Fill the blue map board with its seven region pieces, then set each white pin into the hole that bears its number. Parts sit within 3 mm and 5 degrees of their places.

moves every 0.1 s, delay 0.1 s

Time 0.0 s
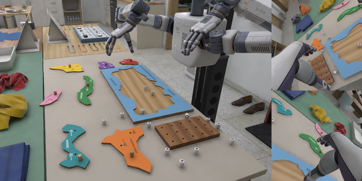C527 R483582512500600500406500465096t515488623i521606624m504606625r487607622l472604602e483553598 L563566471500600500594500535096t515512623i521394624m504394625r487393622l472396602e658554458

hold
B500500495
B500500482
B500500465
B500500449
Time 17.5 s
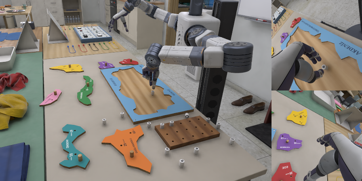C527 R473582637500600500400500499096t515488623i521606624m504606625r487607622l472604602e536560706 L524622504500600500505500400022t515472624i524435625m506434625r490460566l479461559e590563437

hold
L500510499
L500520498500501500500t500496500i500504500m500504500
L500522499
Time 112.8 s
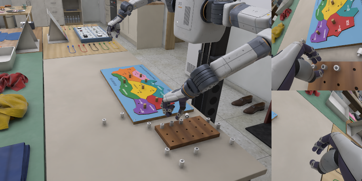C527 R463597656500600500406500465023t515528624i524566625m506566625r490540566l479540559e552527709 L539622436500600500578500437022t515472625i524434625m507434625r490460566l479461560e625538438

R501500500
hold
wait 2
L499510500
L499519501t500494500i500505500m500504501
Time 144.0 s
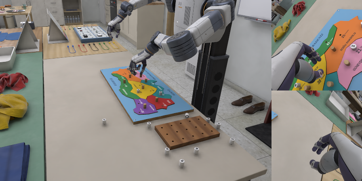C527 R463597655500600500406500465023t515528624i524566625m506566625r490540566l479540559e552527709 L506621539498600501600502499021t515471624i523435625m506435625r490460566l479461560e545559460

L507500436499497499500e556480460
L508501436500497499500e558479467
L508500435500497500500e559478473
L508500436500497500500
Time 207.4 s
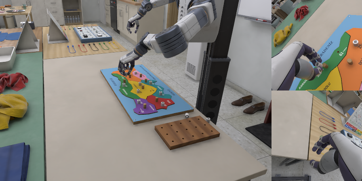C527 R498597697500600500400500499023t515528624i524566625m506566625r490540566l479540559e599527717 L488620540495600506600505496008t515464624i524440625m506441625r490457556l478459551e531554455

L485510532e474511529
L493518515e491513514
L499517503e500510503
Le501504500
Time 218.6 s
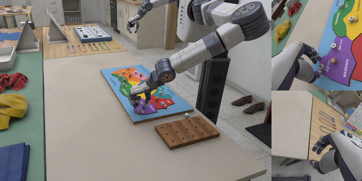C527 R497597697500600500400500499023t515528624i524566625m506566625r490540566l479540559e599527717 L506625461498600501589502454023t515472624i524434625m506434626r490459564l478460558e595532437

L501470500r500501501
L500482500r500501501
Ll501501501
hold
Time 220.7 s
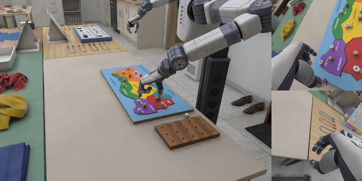C527 R497597697500600500400500499023t515528624i524566625m506566625r490540566l479540559e599527717 L520615460499600501592501461047t515496624i515411626m506457575r490460566l479461560e611526442

L557508499500491499500t500489500i500510500
L557508499500491499500t500490500i500512500
L555508499500491499500t500491500i500511500
L553508499500492499500t500492500
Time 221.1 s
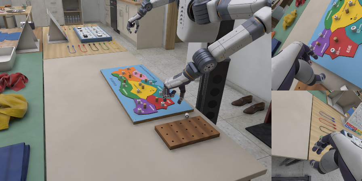C527 R497597697500600500400500499023t515528624i524566625m506566625r490540566l479540559e599527717 L544619459499600500596501473027t515483625i515424626m506457575r490460566l479461560e631520454

L541511500500494499500t500498499i500506499m500500499e529505529
L523516500500496500500t501494499i501509498m500500497r500500498l500499498e511504511
L509515499t500499500i500500499m500499500r499500500l500499500
Li500498500m500500501
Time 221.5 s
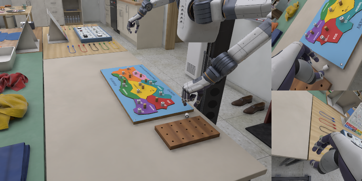C527 R498597697500600500400500499023t515528624i524566625m506566625r490540566l479540559e599527717 L561624459499600500599501483015t515476624i515434625m506457573r490460566l479461559e644521465

L500502499r500500501l500500501
hold
hold
L500500500
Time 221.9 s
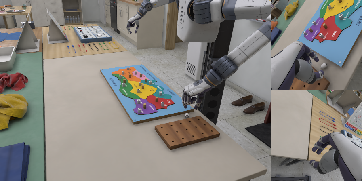C527 R498597697500600500400500499023t515528624i524566625m506566625r490540566l479540559e599527717 L562626458499600500599500483015t515475625i516433625m506457574r490460566l479460559e644522465

hold
L498504500
L495510500501500499500
L493515500
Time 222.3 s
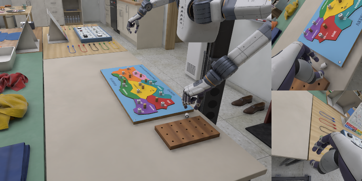C527 R498597697500600500400500499023t515528624i524566625m506566625r490540566l479540559e599527717 L562626459500600500599500483015t515475625i516432625m506457574r490460566l479461559e643522465

L493517500
L495517500t500494500i500503501
L498515500
L500511500t500494500i500504500
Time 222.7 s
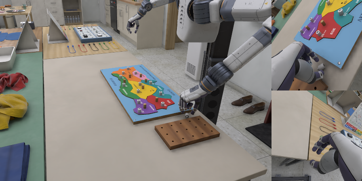C527 R497597697500600500400500499023t515528624i524566625m506566625r490540566l479540559e599527717 L559634459501600501599500483015t515474625i515433625m506457574r490460566l479461559e638526458

Lt500495500i500507500
L500501500t500495500i500507500
Lt500495500
L501501500500501500500t500499499i500504499
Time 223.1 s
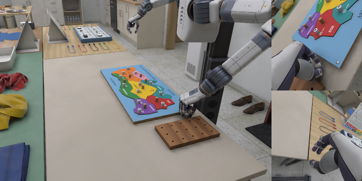C527 R498597697500600500400500499023t515528624i524566625m506566625r490540566l479540559e599527717 L559636459500600501599500483005t515467625i515438626m506457574r490460566l479461559e637528458

Lt500495498i501508497m500500499r500500499l500500499
Lt501491497i502511496m500500497r500500497l500500497
Li502509497l501500497
L500500500t501490497m500500497r500500497
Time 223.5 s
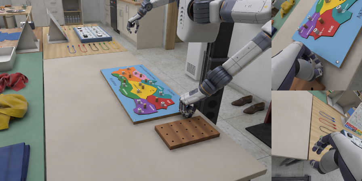C527 R498597697500600500400500499023t515528624i524566625m506566625r490540566l479540559e599527717 L559636459500600500598500482004t515467624i516441625m506457573r490460565l478460558e638529458

L500497500m500500497r500500497l501499498
L500485500m500500497l500500498
L497473497
L485472486m500500497r500500497l500500498
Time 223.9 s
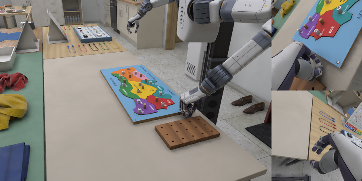C527 R498597697500600500400500499023t515528624i524566625m506566625r490540566l479540559e599527717 L559634459500600501598500482003t515467624i516440626m506456569r490460561l479460555e638527459

L470480472500499500500
L459490461e472504475
L454498455m500500497r500499498l500499498e467512472
L453500454
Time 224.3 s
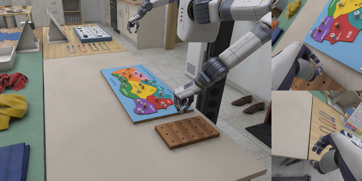C527 R498597697500600500400500499023t515528624i524566625m506566625r490540566l479540559e599527717 L548625448501600500599500483003t515466624i516440626m506456567r490460559l479460553e632524454

L453499454
L453499455m500499498r499499499l500499499
L454501456
L460504462
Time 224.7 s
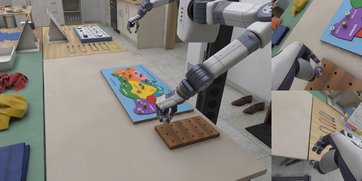C527 R498597697500600500400500499023t515528624i524566625m506566625r490540566l479540559e599527717 L527625429500600501599500483003t515466624i516440626m506456564r490459557l478459552e615533444

L469507470499499500500t502491498r500499499
L483514483
L495521493
L501523499
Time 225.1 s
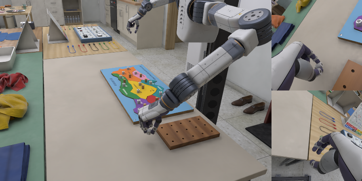C527 R497597697500600500400500499023t515528624i524566625m506566625r490540566l479540559e599527717 L513628416501600501599499484004t516467624i516440626m506455563r490458556l478458551e600538438

L501521500
L500513500
hold
hold
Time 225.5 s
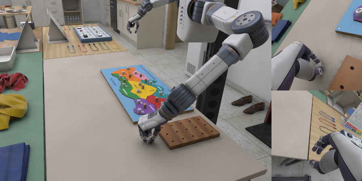C527 R497597697500600500400500499023t515528624i524566625m506566625r490540566l479540559e599527717 L513636416500600500599500484004t516467625i516440626m506455563r490458556l478458551e595540438

hold
Lt501493498i500506498
L500499500t500498499i500502499
Lt500501500i500499500
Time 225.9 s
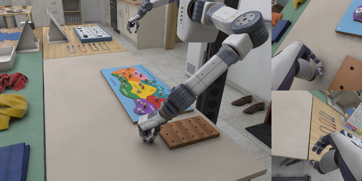C527 R498597697500600500400500499023t515528624i524566625m506566625r490540566l479540559e599527717 L513636416500600500599500484004t516467625i516440626m506455563r490458556l478458551e595540438

L501499500t500503500i500497500
L500498500t500505500i500495500
L500497500t500508500i500492500m500502503r500500503l501502502
L500493500t499506500i499494500m500501508r500501504l500501503
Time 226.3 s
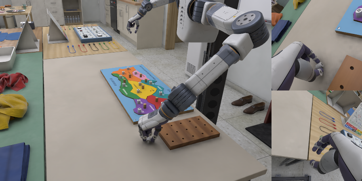C527 R498597697500600500400500499023t515528624i524566625m506566625r490540566l479540559e599527717 L514636416500600500599500484008t516469625i516437626m506455563r490458556l478458551e596539438

L500490500m500499507r500502507l501502506
Lm500500506
L500498500m500500502r500500504l500500503
Lm500500502r500500502l500500502
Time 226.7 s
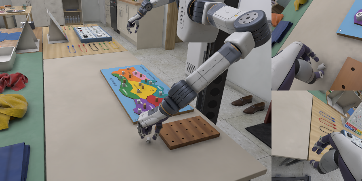C527 R498597697500600500400500499023t515528624i524566625m506566625r490540566l479540559e599527717 L514633416500600500599500484017t515475625i515431626m507456570r490460563l479460556e597539438

Lt500499500m500500502r500500502l500500502
L500498500
L500487500m500500502
L501476501498500500500r500500501
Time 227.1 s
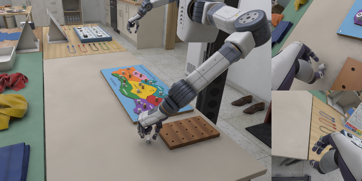C527 R498597697500600500400500499023t515528624i524566625m506566625r490540566l479540559e599527717 L514632416500600500599500484016t515475625i515431626m507457573r490460565l478460559e598539438

L504474504492500501500
L505478507485499502500
L505487508485499502500
L503496506488500502500
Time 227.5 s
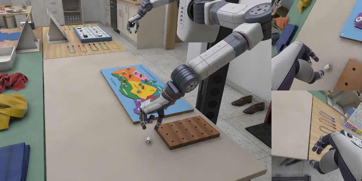C527 R498597697500600500400500499023t515528624i524566625m506566625r490540566l479540559e599527717 L515622417498599485599499485016t515474625i515431626m507456574r490460566l478460559e605533440

L502502504489500502500
L503503504490500502500e500490501
L503502506490500501500e510503503
L503505505491500501500e513515503
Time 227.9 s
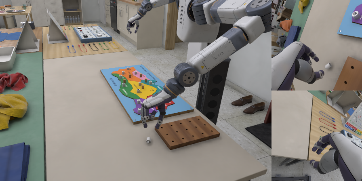C527 R497597697500600500400500499023t515528624i524566625m506566625r490540566l479540559e599527717 L516622419496595470599500485016t515474625i515431626m507456574r490460566l478460559e606526441

L503513503491500502500e511521502
L502515502494500501500
L500509501497500500500
hold
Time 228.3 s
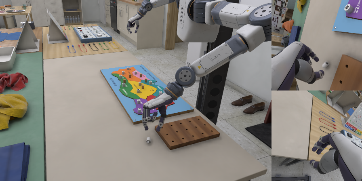C527 R498597697500600500400500499023t515528624i524566625m506566625r490540566l479540559e599527717 L517626420494592460599500485016t515474625i515431626m507456574r490460566l478460559e610534441

hold
hold
L500500500
L500501500499500500500
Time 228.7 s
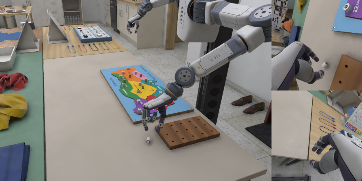C527 R498597697500600500400500499023t515528624i524566625m506566625r490540566l479540559e599527717 L517626420494591460599500485016t515474625i515431626m507456574r490460566l478460559e610534441

L499505500494500501500
L497508501487499502500
L495510501484499502500
L494511502484500503500
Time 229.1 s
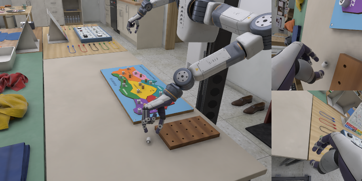C527 R498597697500600500400500499023t515528624i524566625m506566625r490540566l479540559e599527717 L516629420493585449599500486016t515474625i515431626m507456574r490460566l478460559e613541443

L496510501487500502500
L498508499490499501500e499516503
L501505495490498500500e480482488
L498507498492500501500t500495500i500506500e461460478
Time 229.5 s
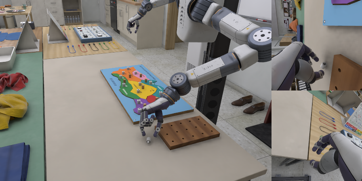C527 R498597697500600500400500499023t515528624i524566625m506566625r490540566l479540559e599527717 L515632419492575434599500487016t515474625i515431626m507456574r490460566l478460559e615553445

L495513500e459470482
L495514498499501501500t500495500i500506500e470486490
L499508496t500495500i501506500
Lt500495500i501506500
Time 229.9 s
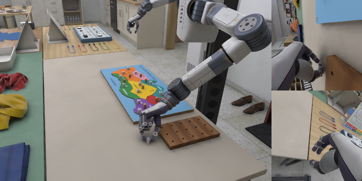C527 R497597697500600500400500499023t515528624i524566625m506566625r490540566l479540559e599527717 L513636418490570430599501486008t515470625i515437626m507456574r490460566l478460559e600542439

L501500500t500495500i501506500
Lt500498499i500503499
Lt501494498i501507497m500500499r500500499
Lt501490496i502511496m500500497r500500497l500500497
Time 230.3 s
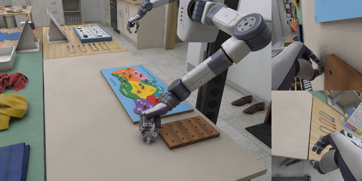C527 R498597697500600500400500499023t515528624i524566625m506566625r490540566l479540559e599527717 L514637417490570430599501486005t515468625i516440626m507456574r490460566l478460559e599542438

L500497500t501488496i502512496l501500497
L500484500m500500497r500500497e509492501
Re501502500 L501471502501500500500m500500497r500500497l501499498e515484503
Re501501500 L501462509504501499500m500500497l500500498e521479505
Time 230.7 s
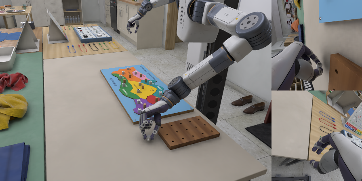C527 R497597697500600500400500499023t515528624i524566625m506566625r490540566l479540559e599527717 L514632417490571430599501486003t515467624i516441625m507456571r490460563l479460556e601540439

Re499500500 L501461519509502497500m500500497r500500497l500500498e521477507
Re500499500 L502475536518503494500m500500497r500500497l500500498e513477505
L502489551525504493500e502477502
L502497557528505492500m500500497r500499497l500499498e494479500
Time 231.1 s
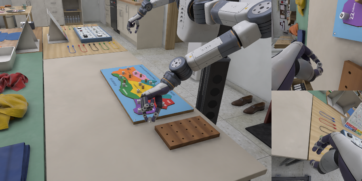C527 R498597697500600500400500499023t515528624i524566625m506566625r490540566l479540559e599527717 L515620430493583445598497482003t515467624i516441625m507456567r490460559l479460554e608531441

L503499557529505492500
L503500554527505492500m500500497l500499498
L502500550525504493500
L501501546523504494500m500499498r500499499l500499499
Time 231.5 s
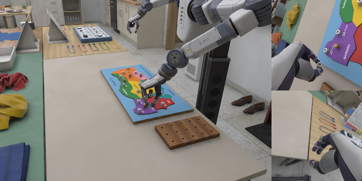C527 R498597697500600500400500499023t515528624i524566625m506566625r490540566l479540559e599527717 L517620455501598482596494473003t515467624i516441625m507456564r490459557l478459552e604521441

L502501543522504494500
L502502542522504493500
L502502547524504493500r499498499
L502502554527504492500
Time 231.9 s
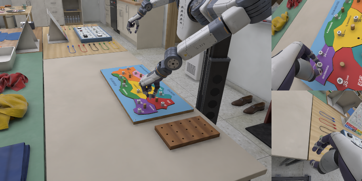C527 R498597697500600500400500499023t515528624i524566625m506566625r490540566l479540559e599527717 L519620475511598514594494465004t515467624i516441625m507455563r490458556l478458551e596519439

L503502558529505492500
L503502559530506491500
L502505554527505492500
L501509546523504494500
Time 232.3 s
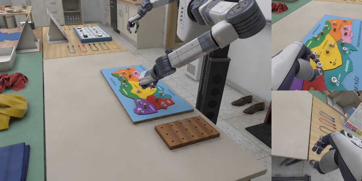C527 R498597697500600500400500499023t515528624i524566625m506566625r490540566l479540559e599527717 L521620501526582551590499456004t515467624i516441625m507455563r490457556l478458551e589530437

L501515530515502496500
L501521513
L501516503
L500507500
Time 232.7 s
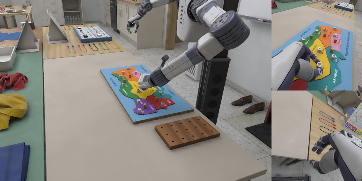C527 R497597697500600500400500499023t515528624i524566625m506566625r490540566l479540559e599527717 L522627512531571563589502454004t515467624i516441625m507455563r490457556l478458551e578539436

L500501499500500500500
hold
L500500500
L500503500499500500500
L500507500498500500500
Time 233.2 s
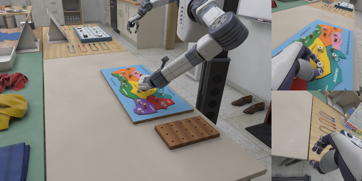C527 R498597697500600500400500499023t515528624i524566625m506566625r490540566l479540559e599527717 L522628512531571563589502454004t515467624i516441625m507455563r490457556l478458551e577540437

L500508500498500500500
L500507500
L500505500
hold
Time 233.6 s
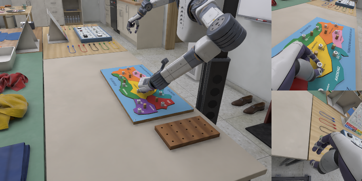C527 R498597697500600500400500499023t515528624i524566625m506566625r490540566l479540559e599527717 L522631512531572562589501454004t515467624i516441625m507455563r490457556l478458551e576541437

hold
hold
L500502500
L500503500t502492498i501509497
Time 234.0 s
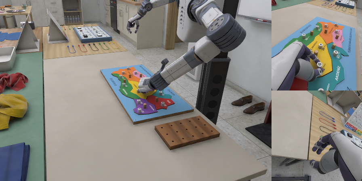C527 R498597697500600500400500499023t515528624i524566625m506566625r490540566l479540559e599527717 L522631512531572562589501454004t515467624i516441626m507455563r490457556l478458551e576542437

Lt500497499i500503499
Lt500501500i500499500
L500499500t500503500i500497500
Lt500505500i500495500
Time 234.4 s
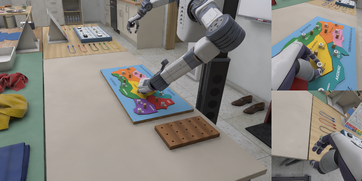C527 R498597697500600500400500499023t515528624i524566625m506566625r490540566l479540559e599527717 L522632512531572562589501454006t515468624i516439626m507455563r490457556l478458551e575542437

L500498500t500509500i499491500m500501505r500502504l501502503
L500497500t500506500i499493500m500501504r500501503l501503504
L500493500m499501508r500502507l500501504
L500490500m499500505r500500504l500501503
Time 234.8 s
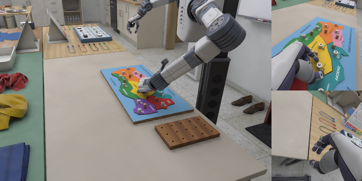C527 R498597697500600500400500499023t515528624i524566625m506566625r490540566l479540559e599527717 L522631512531572562589501454017t515475624i515431626m507456566r490458559l479460554e576542437

L500493500r500501503
Lm500500502r500500502l500500502
Lm500500502r500500502l501500502
Lm500500502r500500502
L500498500m500500502r500500502l501500502
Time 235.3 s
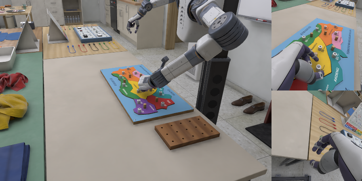C527 R498597697500600500400500499023t515528624i524566625m506566625r490540566l479540559e599527717 L522628512531572562589501454017t515476624i515430626m506457572r490459564l478461557e577540437

L500488500m500500502
L500476499499500501500t500506500i500494500m500500502r500501501
L500465497497500502500t500516500i500484500r500501501l500500501
L501460494495500503500
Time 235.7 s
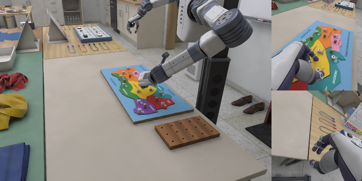C527 R497597697500600500400500499023t515528624i524566625m506566625r490540566l479540559e599527717 L522621512530573561589501454021t515478624i515428626m506457574r490459566l479461559e580538436

L502465486488500505500
L502471478480500509500e534475506
L502476475477500511500e533475508
L502479474477500511500
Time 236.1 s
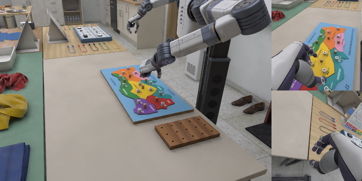C527 R497597697500600500400500499023t515528624i524566625m506566625r490540566l479540559e599527717 L522607504521588543589501454041t515491624i515415626m506457574r490460566l479461560e593528438

L503481474477500511500
L502481474477500511500
L502484478480500509500
L502487482483500508500
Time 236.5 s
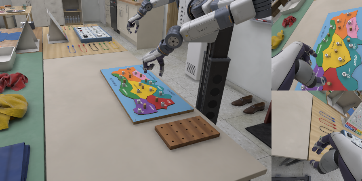C527 R498597697500600500400500499023t515528624i524566625m506566625r490540566l479540559e599527717 L522599492506599512589500454041t515492624i515415626m506457574r490460566l479461560e605516442

L501493490490500505500
hold
hold
hold
